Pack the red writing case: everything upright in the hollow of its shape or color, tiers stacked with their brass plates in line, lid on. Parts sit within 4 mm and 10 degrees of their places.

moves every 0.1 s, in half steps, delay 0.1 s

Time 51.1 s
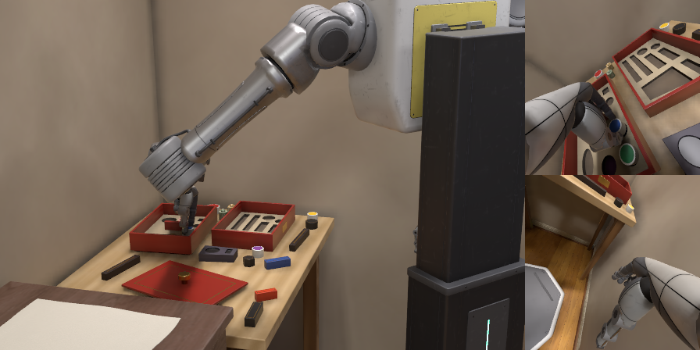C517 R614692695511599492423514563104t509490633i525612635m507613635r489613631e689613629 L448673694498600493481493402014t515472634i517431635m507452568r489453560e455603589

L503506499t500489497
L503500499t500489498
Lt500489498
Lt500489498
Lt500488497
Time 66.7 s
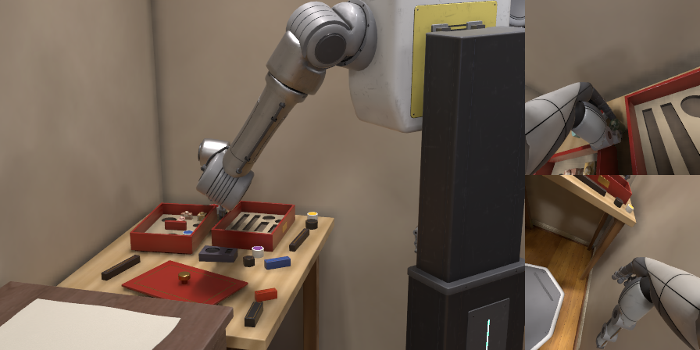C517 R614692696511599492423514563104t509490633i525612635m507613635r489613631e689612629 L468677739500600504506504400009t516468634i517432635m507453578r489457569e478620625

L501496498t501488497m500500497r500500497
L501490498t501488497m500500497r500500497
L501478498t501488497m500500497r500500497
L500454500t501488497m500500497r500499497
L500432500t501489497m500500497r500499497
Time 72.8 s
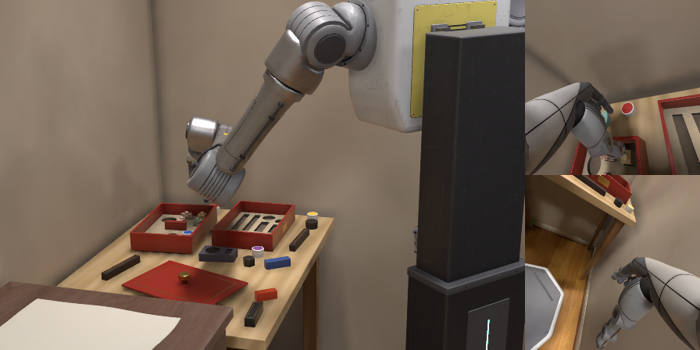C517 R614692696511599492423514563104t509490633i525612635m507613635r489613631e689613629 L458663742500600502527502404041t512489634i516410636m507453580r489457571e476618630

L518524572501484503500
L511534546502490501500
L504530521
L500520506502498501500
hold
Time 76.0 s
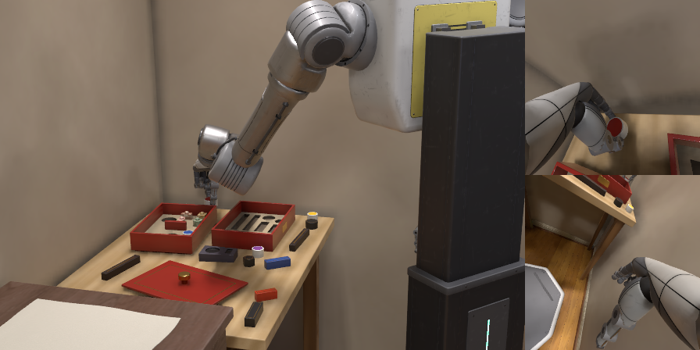C517 R614693696511599492423514563104t509490633i525612635m507613635r489613631e689612629 L457668751499600503534503406023t514479634i516429635m507453573r489456565e480617638

L423452425t501487498m500500497r500499497
L416476420t501487498m500500497r500499497
L419492423500498500500t501487498m500499497
L429498431t501487498r500499499
L448504448t501487498r500499499
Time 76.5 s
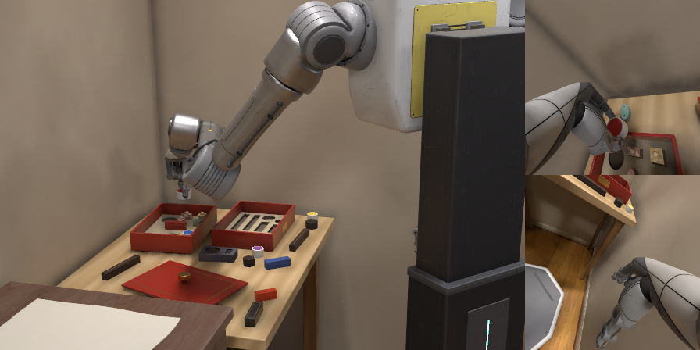C517 R614692695511599492423514563104t509490633i525612635m507613635r489613631e689612629 L435660731499600503535503406023t514479634i516429635m507452568r489454561e468615622

L468508467t501487498m500499499
L485512483t501487498
L496512494t501487498
Lt501487498
L503502499t501487498
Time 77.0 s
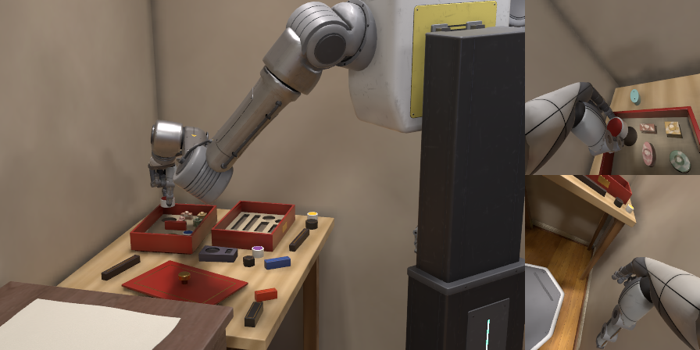C517 R614692695511599492423514563104t509490633i525612635m507613635r489613631e689612629 L431663727499600503535503406023t514479634i516429635m507451567r489454560e467614619

Lt500487498
Lt500487498
Lt500487498
Lt500487498
Lt500487498
Lt500487498
Lt500487498
Lt500487498
Lt500487498
L503502499t500487498
L503506499t500487498
L503516499t500487498
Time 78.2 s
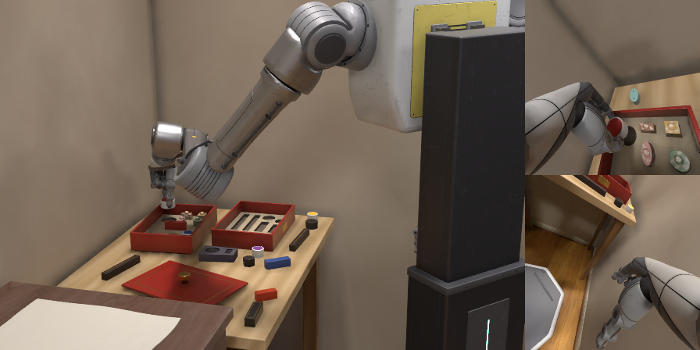C517 R614692695511599492423514563104t509490633i525612635m507613635r489613631e689612629 L431664727499600503535503406023t514479634i516429635m507451567r489454560e467614619

L502526501498498499500t500487498
L503536499t500487498
L503540499500500500500t500487498
L501534498t500487498
L501522498t500487498
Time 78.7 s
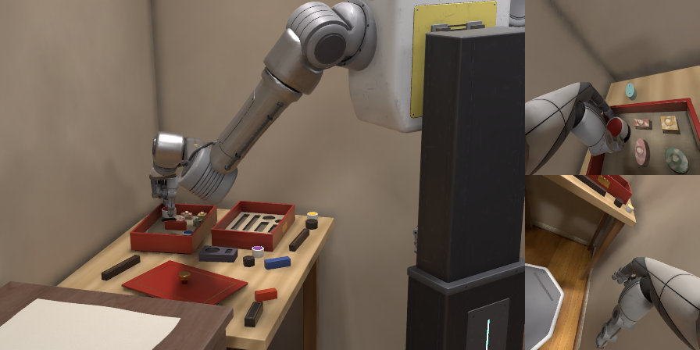C517 R614692696511599492423514563104t509490633i525612635m507613635r489613631e689612629 L431672727500600502536502407023t514479634i516429635m507451567r489454560e470616621

L501510498t500487498
Lt499487498
Lt499488498
Lt499488498
Lt499488498
Lt499488498
Lt499491498i501509498
L503500499t500497500i501503500
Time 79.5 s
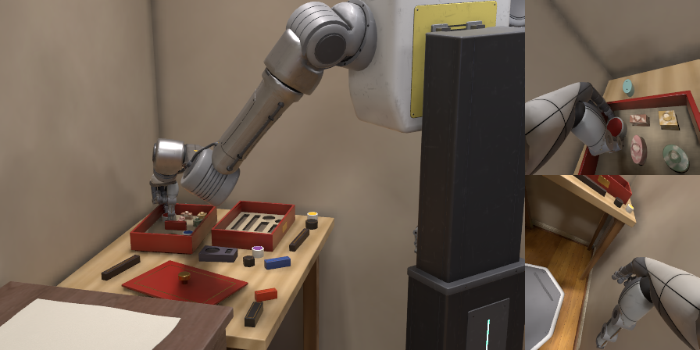C517 R614692695511599492423514563104t509490633i525612635m507613635r489613631e689612629 L431674727499600502536502407024t514479634i516428635m507451567r489454560e470616621

Lt500501500i500499500
hold
Lt500501500
Lt500502500i500499500
L501496498t499504500i500497500
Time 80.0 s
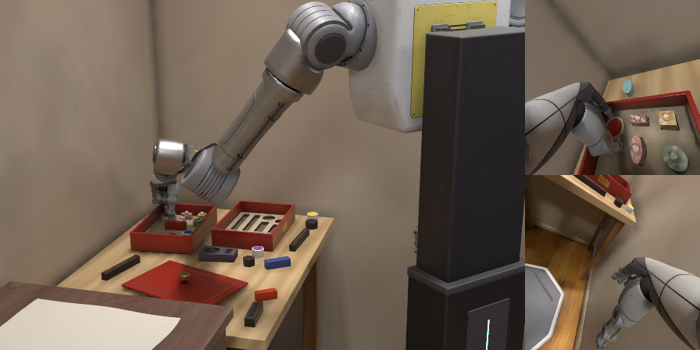C517 R614692695511599492423514563104t509490633i525612635m507613635r489613631e689612629 L431675727499600502536502407026t513481634i516427636m507451567r489454560e470616621

L501488498t499507500i500490500m500501504r500501503
L500476500t498510500i500484499m500502507r500502506
L502456501t499509500i501479499m500502508r500503507
L501440503t498509500i501477498m499501508r500502507
L502444505500502500500t499507500i501482499r500501505
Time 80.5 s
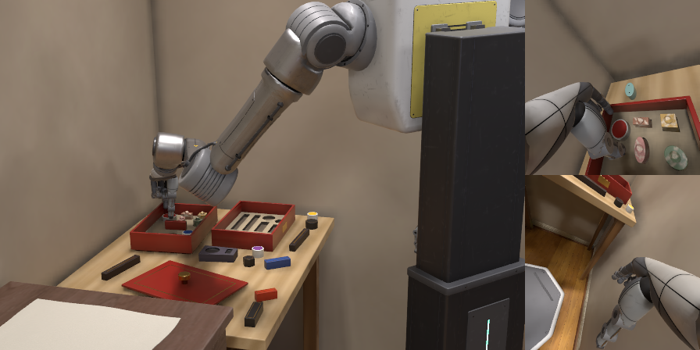C517 R614692695511599492423514563104t509490633i525612635m507613635r489613631e689612629 L431667727499600502536502407046t511493634i517406635m507454576r489457568e469615620

L505458515501506498500t499504500i500488499m500499504
L511478535502516496500t500501500i500502501r500500502
L517490559500526494500t500498500i499507502
L523496581501534492500i499508501
L525498591502538490500t500498500
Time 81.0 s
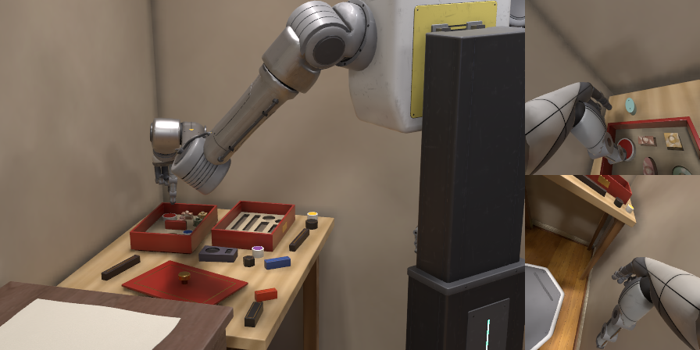C517 R614692695511599492423514563104t509490633i525612635m507613635r489613631e689613629 L434662739504600502519501402052t511495634i516402635m507453580r489457571e464609630

L525502582502534490500i500502500
L521508565501526492500
L514522538500516496500
L508530518501508498500
L503526503
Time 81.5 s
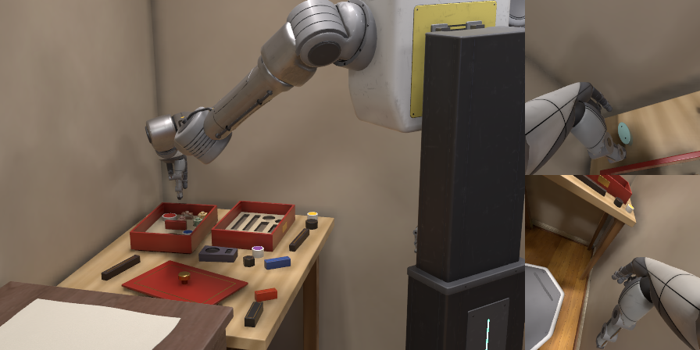C517 R614692696511599492423514563104t509490633i525612635m507613635r489613631e689612629 L439667753510599501499501400050t511495634i516404635m507453580r489457571e466600650

L501516498
L501506498
L501502498
hold
hold
hold
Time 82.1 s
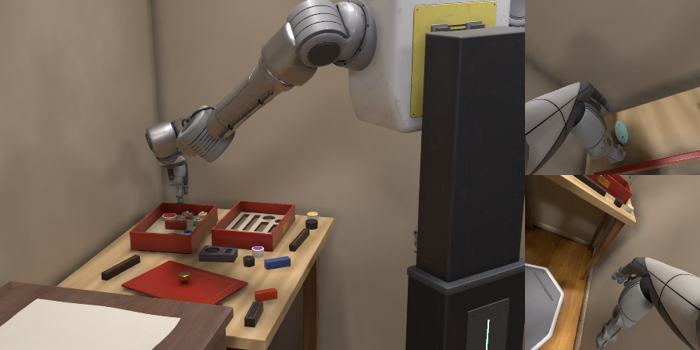C517 R614692695511599492423514563104t509490633i525612635m507613635r489613631e689612629 L439669754510599501499501400050t511495634i516404635m507453580r489457571e467600651

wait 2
L503504499t500498500i500503500
L503512499500502500500t501496500i500505500
L503526499
L503534499t501497500i500505500
L501532498t500497500i500505500
L501520498t500497500i500505500
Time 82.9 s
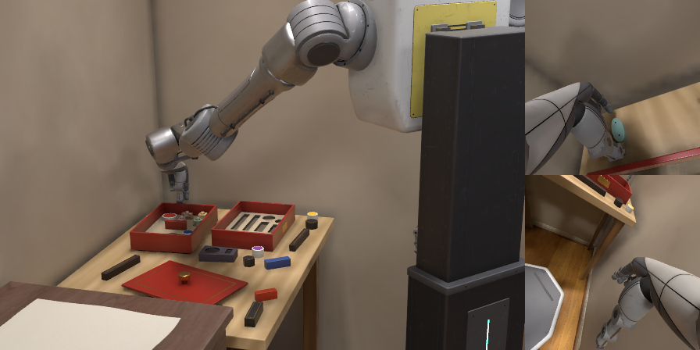C517 R614692696511599492423514563104t509490633i525612635m507613635r489613631e689612629 L439676754510599501498501400043t512491634i516410635m507453580r489457571e470599655

Lt500497500i500505500
Li500505500
Lt500498500i500505500
Lt500498500i500505500
Lt500497500i500505500
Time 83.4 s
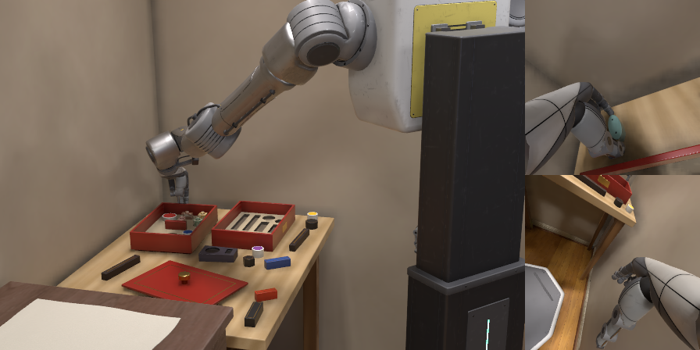C517 R614692695511599492423514563104t509490633i525612635m507613635r489613631e689612629 L439677754510599501498501400035t512487634i516419636m507453580r489457571e470599656

Li500505500
Lt500501500i500502500
Lt500497499i501504499
L502498496t500492499i501508498m500500497r500499497
Lt501488499i501511498r500500497
L501496498t501488499m500500496r500500497
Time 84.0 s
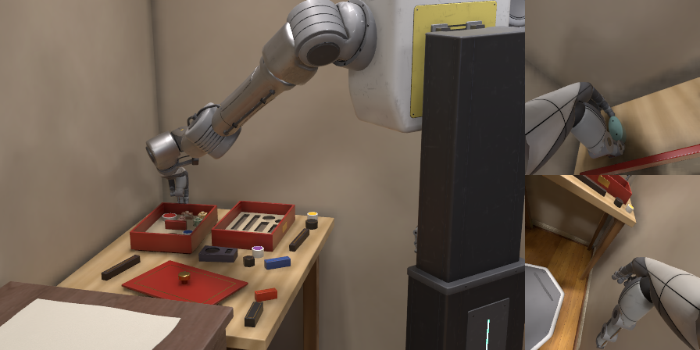C517 R614692696511599492423514563104t509490633i525612635m507613635r489613631e689612629 L439678754510599501498501400032t513486634i517423635m507452578r489456569e470599655

L501490498t501487499i501511498m500500497r500500497
L503478499t501487499m500500497r500500497
L502454496t501488499i501512498m500500497r500500497
L502430496t501488499m500500497r500499497
L499422491t500488499m500500497r500499497
